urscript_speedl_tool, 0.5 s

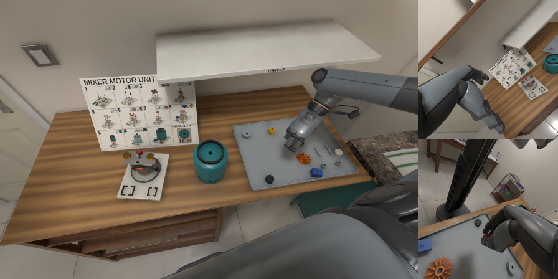R 307 560 385, -1 100 -1, -78 -1 -62, 6, tips 17 36 124, 25 59 125, 6 59 125, -14 43 56. L -423 104 137, -1 100 0, -1 0 -100, 96, tips 17 13 122, 29 -106 123, 6 -107 125, -18 -107 121. Base. Head -20 54. Camera 1590, 0 80 59, 100 0 0

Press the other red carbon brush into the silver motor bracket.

speedl(in_tool([-0.127, 0.185, -0.077, 0.00, 0.00, 0.12]), a=5) # right
rq_move(255) # right
set_thumb([0.000, 0.002, -0.001]) # right
set_index([0.000, -0.002, -0.002]) # right
set_middle([0.000, -0.002, -0.002]) # right
set_ring([0.000, 0.000, 0.000]) # right
speedl(in_tool([0.000, 0.000, 0.000, 0.00, 0.00, 0.00]), a=5) # left
rq_move(0) # left
set_thumb([0.000, 0.000, 0.000]) # left
set_index([0.000, 0.000, 0.000]) # left
set_middle([0.000, 0.000, 0.000]) # left
set_ring([0.000, 0.000, 0.000]) # left
set_base([0.000, 0.000, 0.000])
set_head([0.00, 0.00])
